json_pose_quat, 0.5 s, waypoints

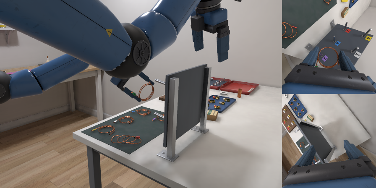R 744 -219 1165, 39 5 -92, -36 -91 -20, 94. L 707 7 1008, 54 -56 -63, 55 -33 77, 67. Camera 126 -517 1227, 70 65 -29, 68 -73 0
{"right": {"position": [0.744, -0.219, 1.165], "rotation": [0.064, -0.959, 0.202, -0.189], "gripper": 0.094}, "left": {"position": [0.707, 0.007, 1.008], "rotation": [0.411, 0.806, 0.407, 0.128], "gripper": 0.067}}

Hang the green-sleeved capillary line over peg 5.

{"left": {"position": [0.697, -0.009, 1.044], "rotation": [0.457, 0.720, 0.522, 0.032], "gripper": 0.062}}
